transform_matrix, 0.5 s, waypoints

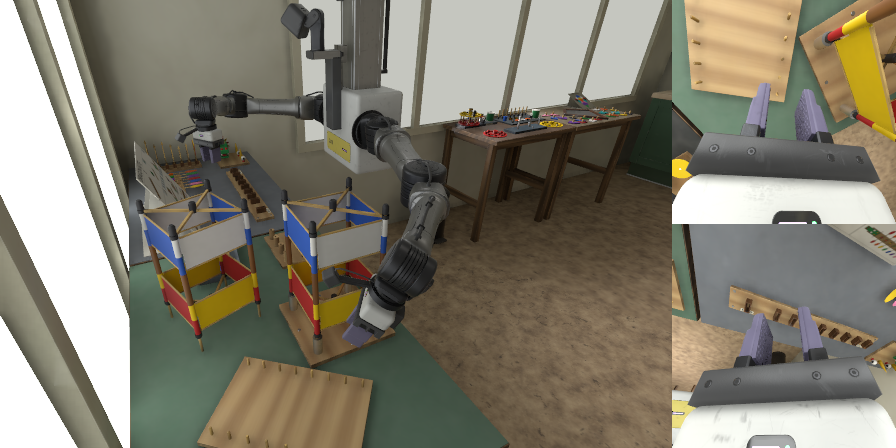R 539 -103 238, 0 0 -100, 57 -82 0, 32. L 416 798 166, 37 -28 -88, -60 -80 0, 31. Camera 658 1256 676, -35 -80 -48, -91 41 -1
right matrix: 0.822 0.570 0.004 0.539 0.570 -0.822 -0.001 -0.103 0.003 0.003 -1.000 0.238; gripper: 0.032
left matrix: 0.707 -0.600 0.374 0.416 -0.529 -0.800 -0.282 0.798 0.468 0.002 -0.884 0.166; gripper: 0.031

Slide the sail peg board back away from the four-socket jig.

right matrix: 0.823 0.569 0.003 0.539 0.569 -0.823 -0.001 -0.103 0.002 0.003 -1.000 0.195
left matrix: 0.707 -0.600 0.374 0.416 -0.529 -0.800 -0.282 0.798 0.469 0.001 -0.883 0.123
